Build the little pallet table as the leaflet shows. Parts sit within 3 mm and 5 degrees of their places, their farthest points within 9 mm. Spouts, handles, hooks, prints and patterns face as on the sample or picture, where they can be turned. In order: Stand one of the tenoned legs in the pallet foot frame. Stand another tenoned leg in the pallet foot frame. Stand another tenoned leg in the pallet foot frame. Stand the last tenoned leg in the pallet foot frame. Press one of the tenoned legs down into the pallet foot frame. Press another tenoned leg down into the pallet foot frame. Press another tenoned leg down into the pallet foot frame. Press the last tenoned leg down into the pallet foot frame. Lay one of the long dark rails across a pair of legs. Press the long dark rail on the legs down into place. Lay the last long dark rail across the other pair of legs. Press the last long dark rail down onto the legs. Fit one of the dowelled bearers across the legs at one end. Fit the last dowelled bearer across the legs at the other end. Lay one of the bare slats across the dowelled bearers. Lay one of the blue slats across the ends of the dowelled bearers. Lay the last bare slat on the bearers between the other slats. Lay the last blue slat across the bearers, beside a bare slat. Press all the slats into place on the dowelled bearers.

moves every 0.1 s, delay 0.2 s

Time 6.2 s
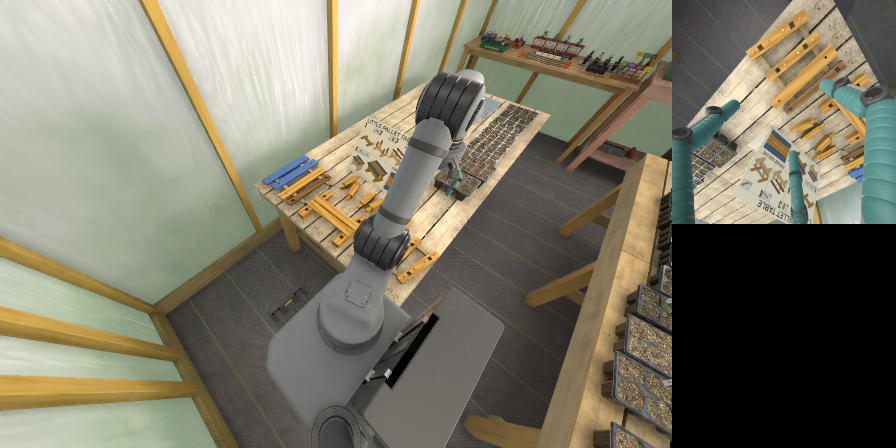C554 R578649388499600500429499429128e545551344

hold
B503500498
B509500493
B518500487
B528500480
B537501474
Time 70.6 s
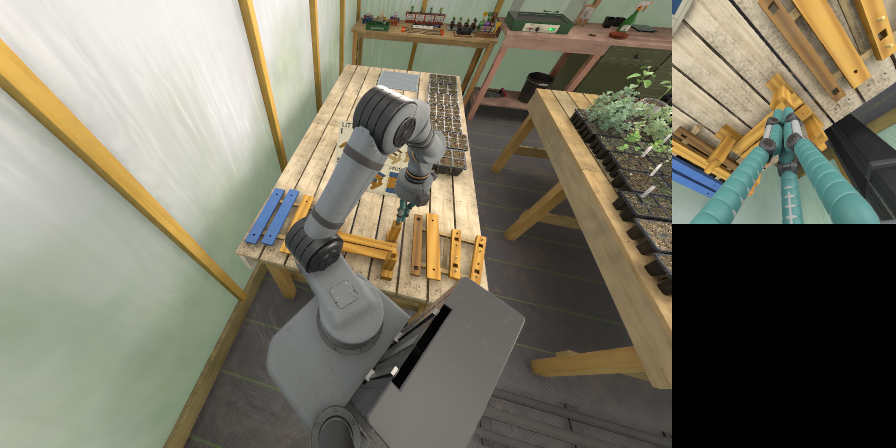C554 R555666370500600500596500474002e519556341

R499523500
R500522500
R500517499
hold
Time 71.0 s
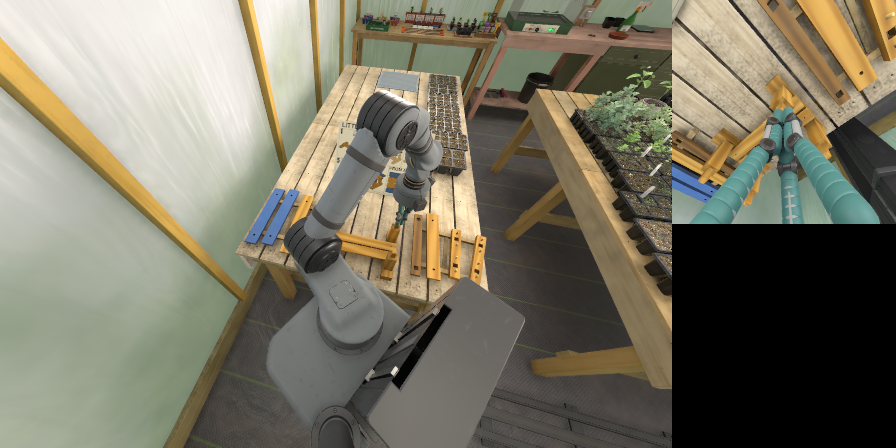C554 R556671371500600500596500474002e521558343

hold
R499502501
R499491501499500500540
R502484500499500500540
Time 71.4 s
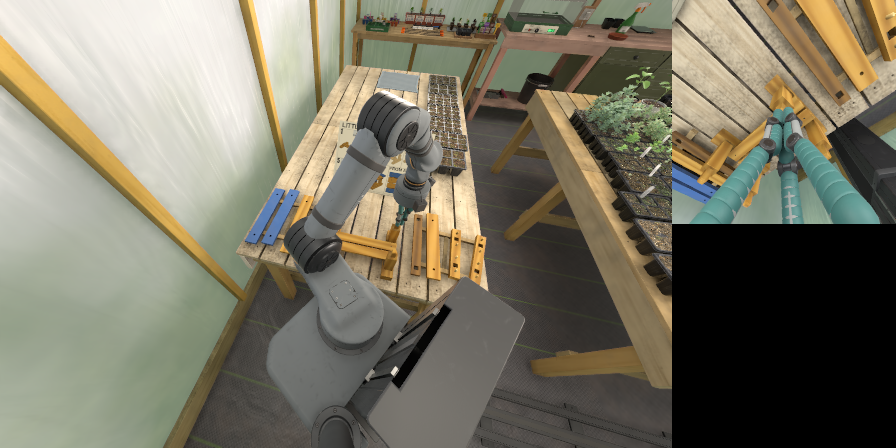C554 R555671370500600500596500474002e520558343

R508484498500500500540
R523491498500500500540
R536499499500500500540
R541512499500500500540
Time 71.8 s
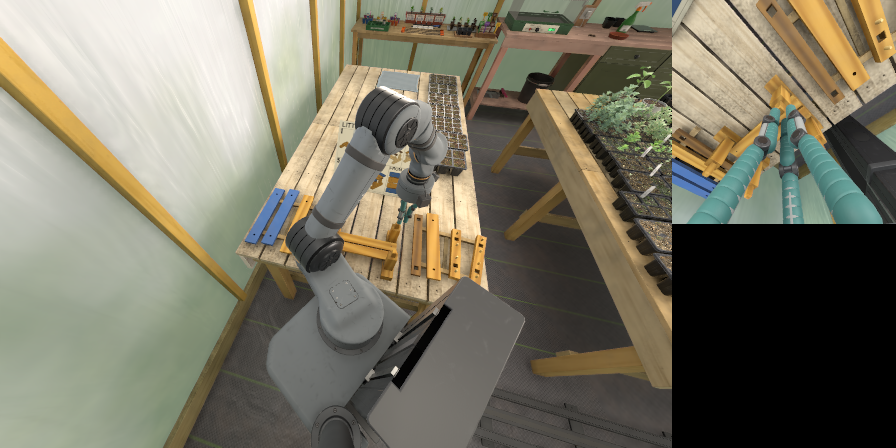C554 R558665370501600500596499474017e520556342

R538525497500500500533
R530537497
R522544499500500499500
R513545500
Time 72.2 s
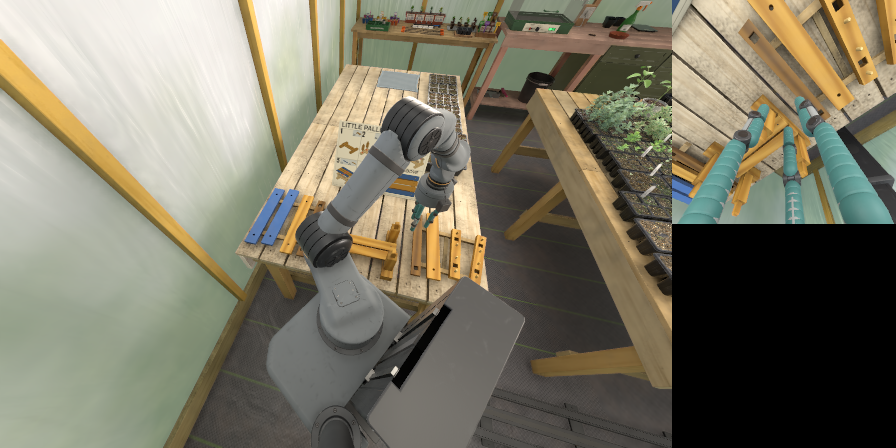C554 R575675368500600499596500474057e536564345

R507541500
R503531499
R501519500
R500509501
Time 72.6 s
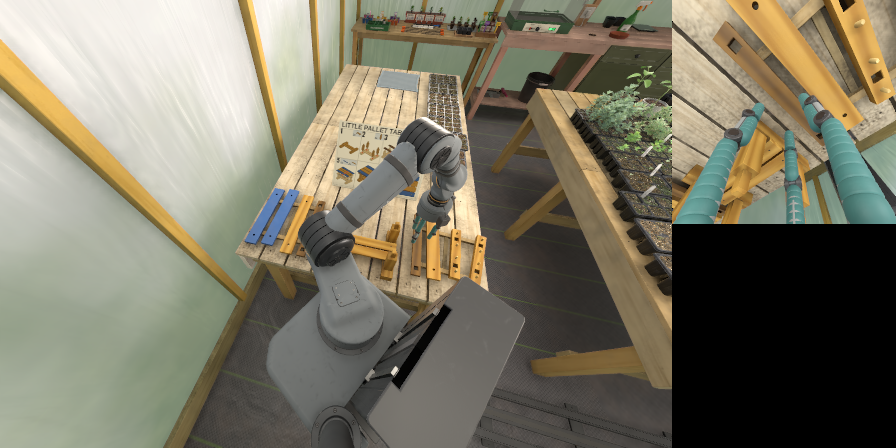C554 R579692368500600498596500473063e544575348

hold
hold
hold
hold
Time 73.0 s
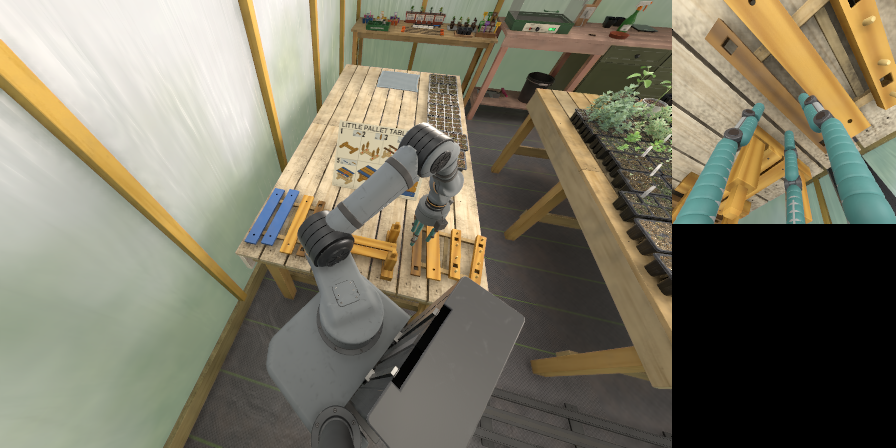C554 R579694368501600499596499474063e544577349

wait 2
R499506501500499500500
R499513502
R499515502
R500514501501500500500
R499512500
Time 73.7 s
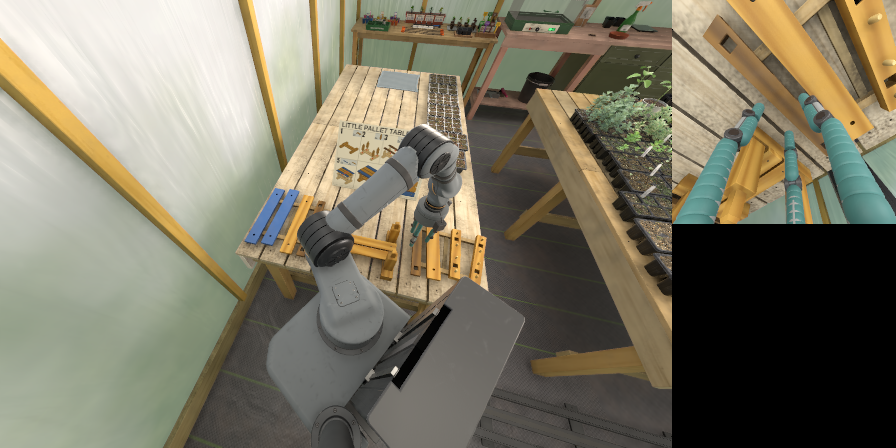C554 R579698369501600499597499474063e545579350

R500510500500500500478
R501507500500500500500
R502504500
R502501499
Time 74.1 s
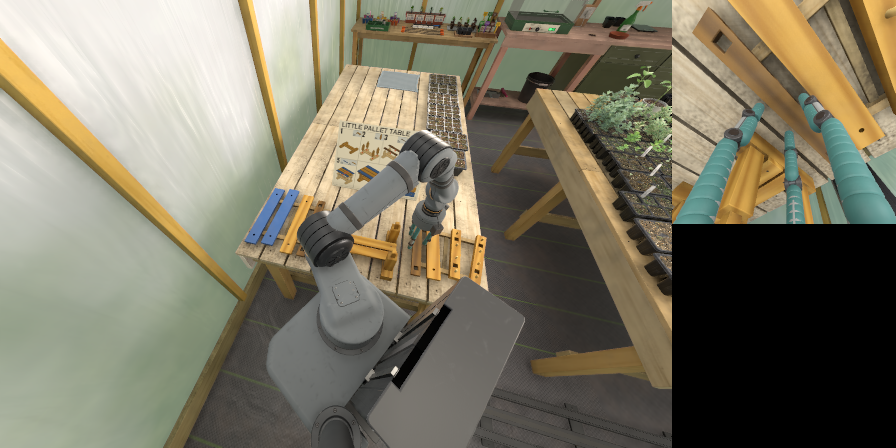C554 R579703369500600499597499474058e547583350

hold
hold
hold
hold
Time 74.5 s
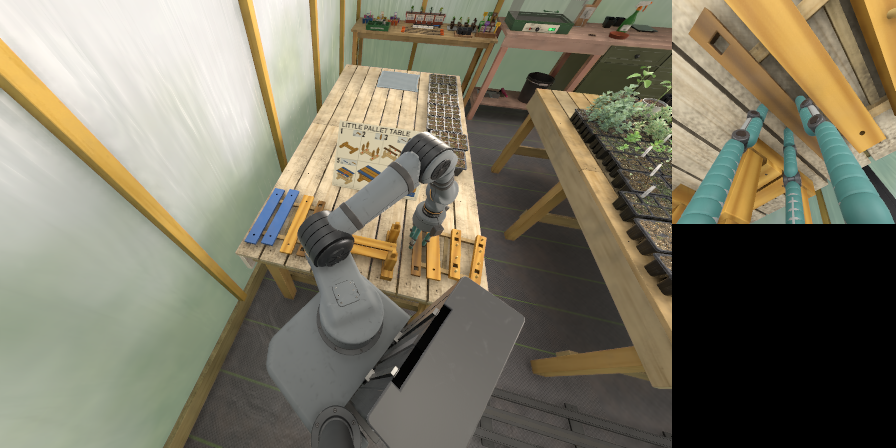C554 R579703369501600500597499474050e547583350

R500493500
R500483500500499500500
R498469499500495500500
R496459498500489500500
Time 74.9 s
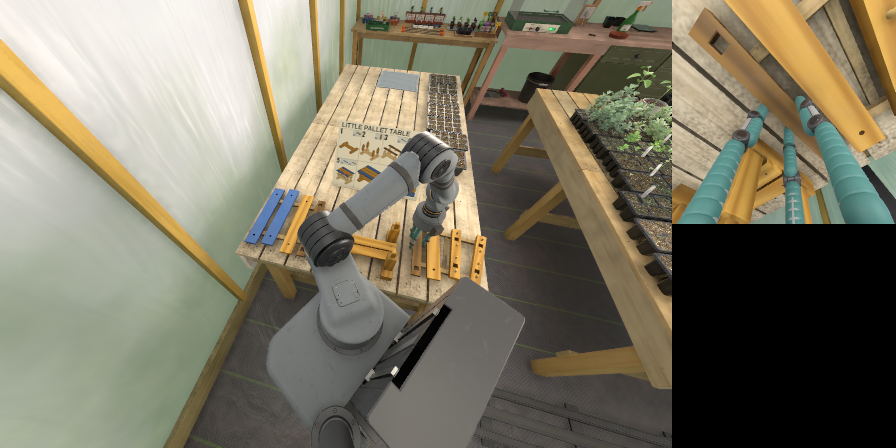C554 R579701369501600500597499475050e546580349

R492455497499485501500
R488456495499482501500
R484458494499481501500
R480461492499481501500
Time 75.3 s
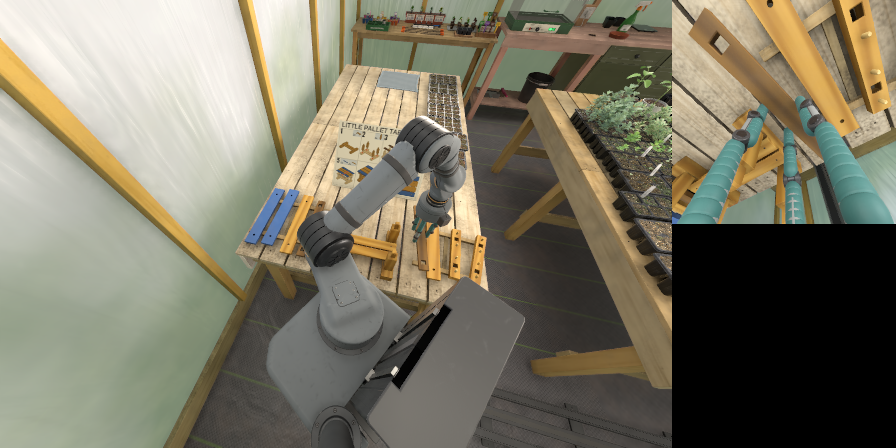C554 R577684368501600500600499492050e538567345

R475465491499481501500
R472468490500481501500
R469472488500481501500
R467476487499481501500
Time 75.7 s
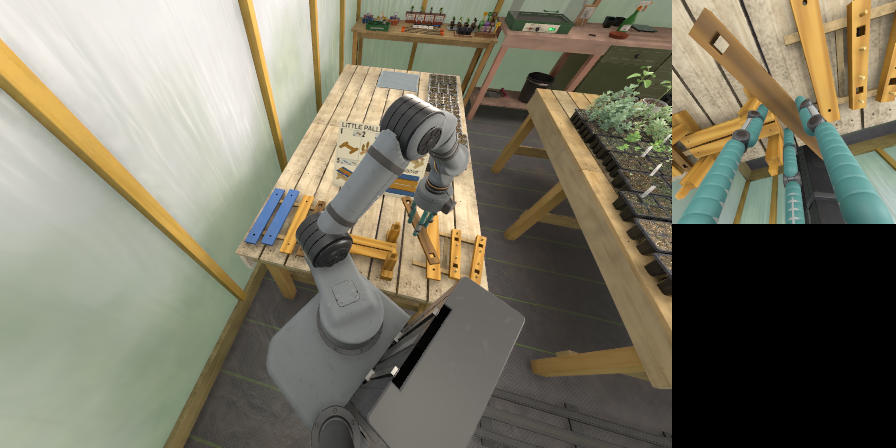C554 R568667364501600500598499521050e526555339

R465480487499481500500
R463483487499481500500
R462487486499481501500
R461491485499481501500
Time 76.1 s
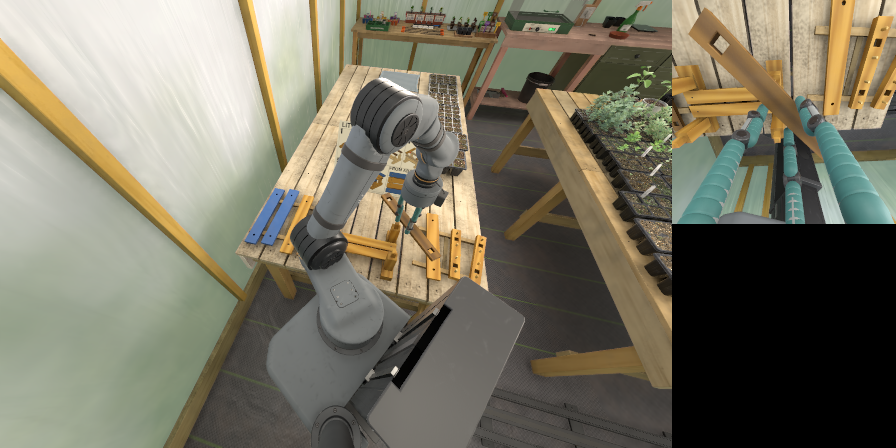C554 R553657359501600501588499548050e510548331

R462495485499481501500
R462499486499481501500
R464503487499481501500
R466507487499481501500
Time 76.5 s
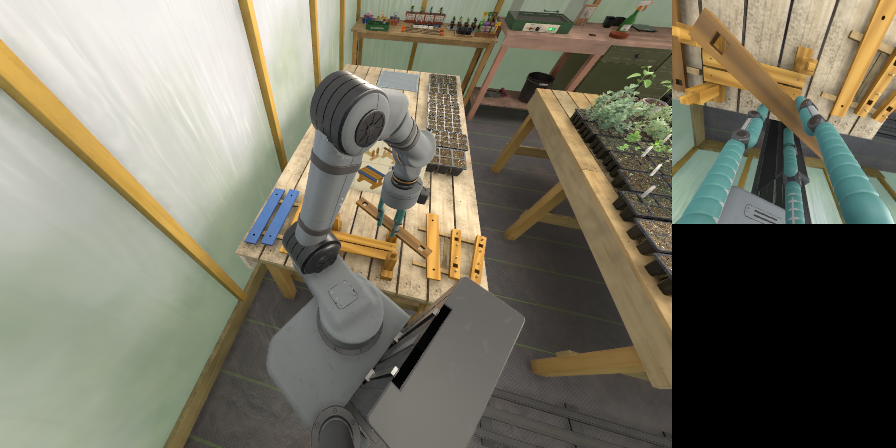C554 R537653353501600501571499571050e497544323

R469511488499481501500
R472515490500482500500
R478520492500482500500
R484522494500483500500e501506502
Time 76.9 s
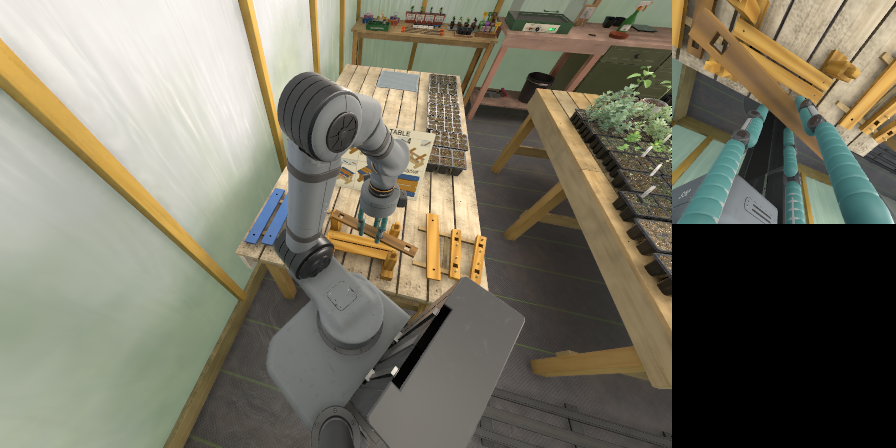C554 R523657348500600500548500588050e490543319

R492518497500488501500e504507503
R497512499500492500500e504507503
hold
hold
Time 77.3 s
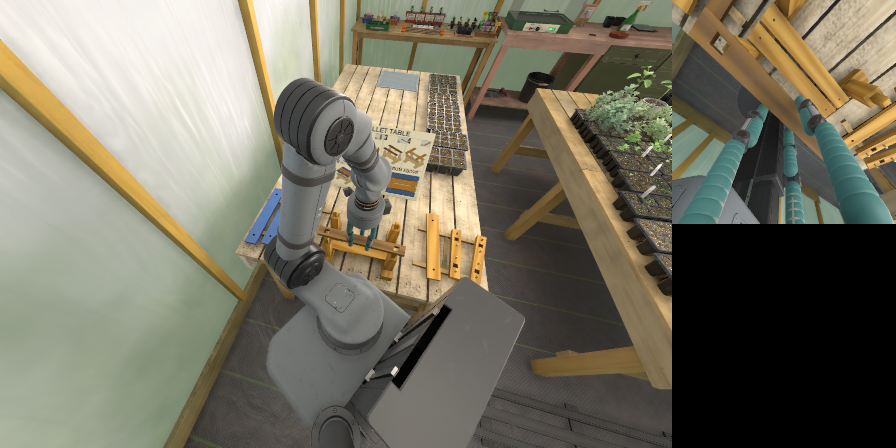C554 R517666346499600500528500596050e491545321

R500500500
hold
hold
hold
hold
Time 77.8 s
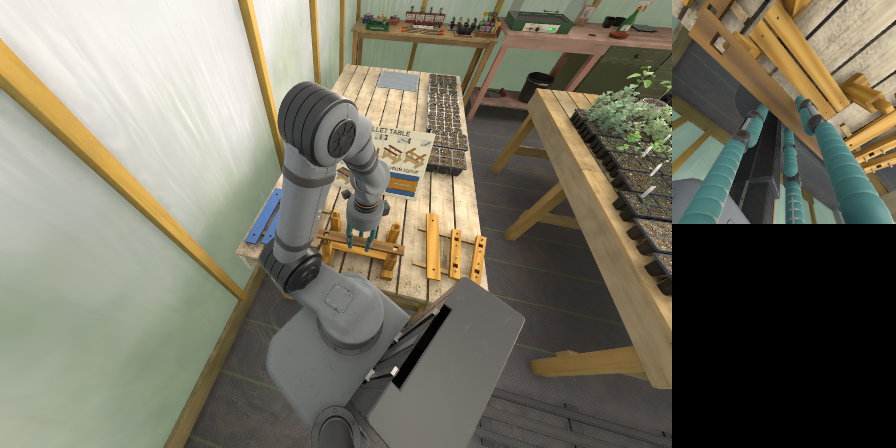C554 R517667346500600500526500597050e491546321

R500504500
R500508500501500500500
R500509500e504506501
R500508500e503505501
R499508500e504505504
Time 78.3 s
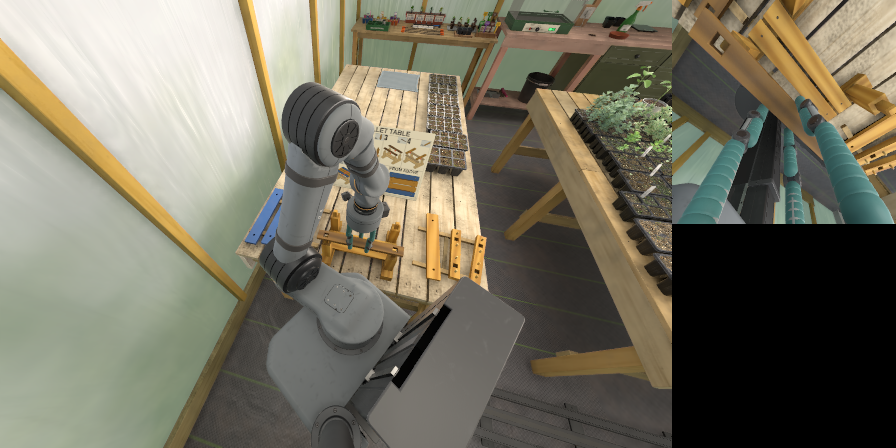C554 R516670345500600501526499597049e492547321

R500509500e504506503
R500509500e504505504
R499508500
hold
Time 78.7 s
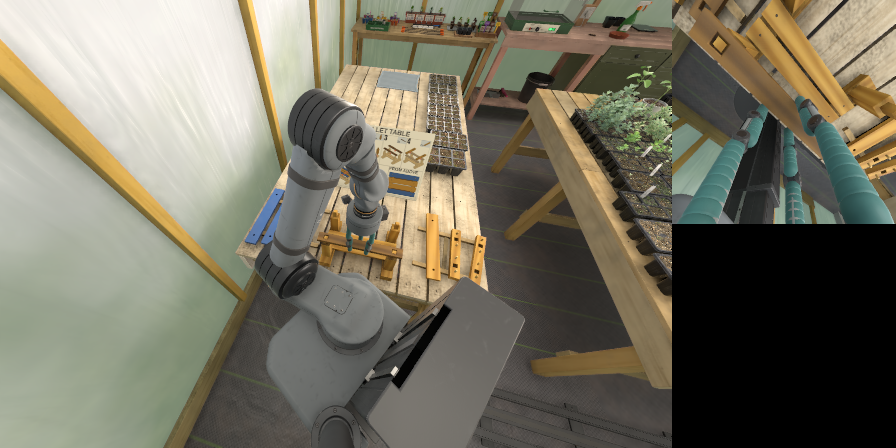C554 R517673346500600501526499597049e494549323

R499503500
R499502500
hold
hold
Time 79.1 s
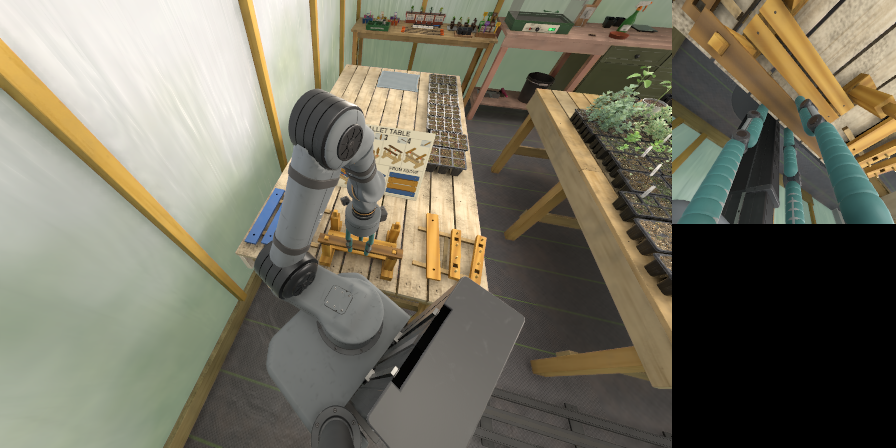C554 R517674346501600501526499597049e494549323

R499500500500500501512
hold
R500500501
hold
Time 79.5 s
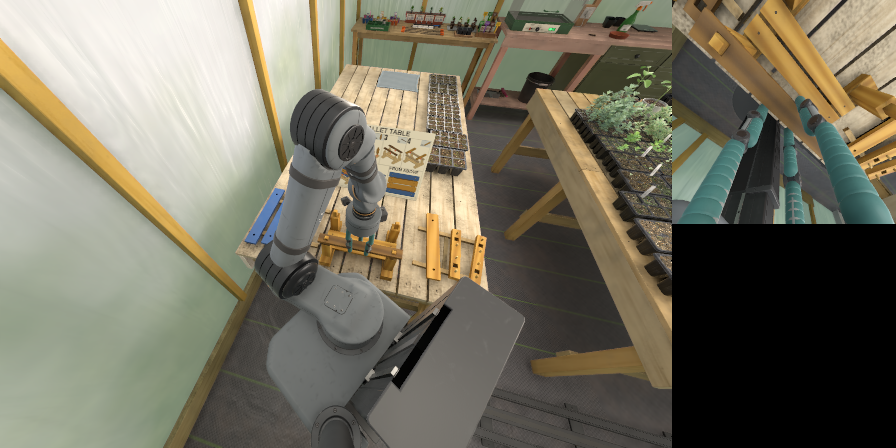C554 R516674345501600500526499597054e494549323

hold
hold
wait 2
R500492500
R501485499
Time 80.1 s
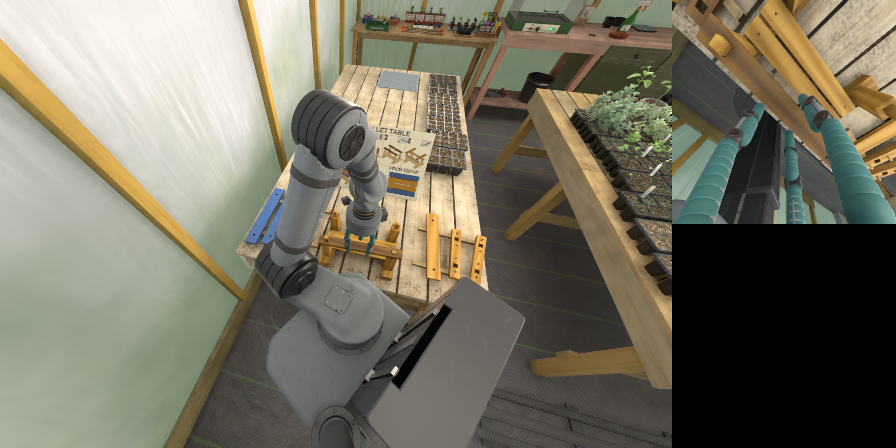C554 R517674346500600501526499597062e495549324

R509482497
R519483495500500501467
R532487493
R541492492499500500500
